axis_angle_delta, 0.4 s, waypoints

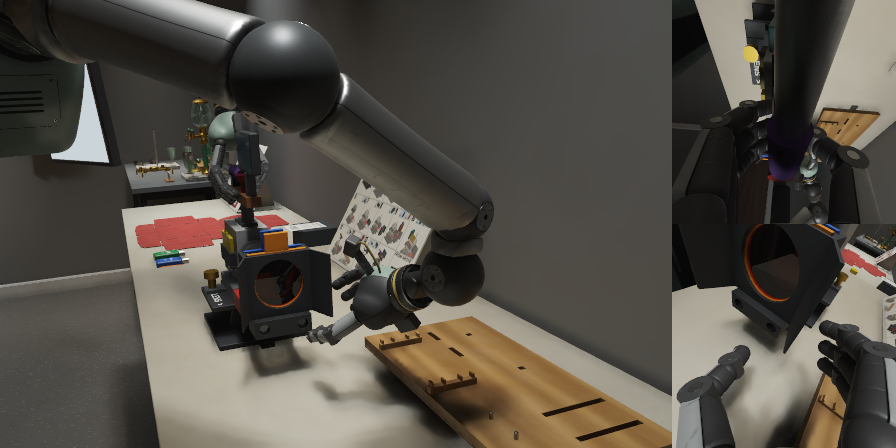R 415 -287 84, -22 88 -43, 85 39 36, 75, tips 0 -47 145, 23 45 147, 0 45 147, -23 45 146. L 396 0 235, -7 -33 -94, 99 -17 -1, 19, tips 0 20 144, 23 -17 146, 0 -17 146, -23 -17 146. Base. Camera -4 -1038 406, 48 85 -21, 86 -50 -5

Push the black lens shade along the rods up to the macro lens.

right position: -2.1 2.4 -0.3; rotation: 0.18 0.68 -0.71 11.2; gripper: 7.5; thumb: 0.0 0.0 -0.1; index: 0.0 0.0 0.0; middle: 0.0 0.0 0.0; ring: 0.0 0.0 0.0
left position: 0.0 0.0 0.0; rotation: 0.14 0.98 -0.13 0.3; gripper: 0.4; thumb: 0.0 -3.7 -2.0; index: 0.0 2.6 -1.3; middle: 0.0 2.5 -1.2; ring: 0.0 2.4 -1.2
base: 0.0 0.0 0.0
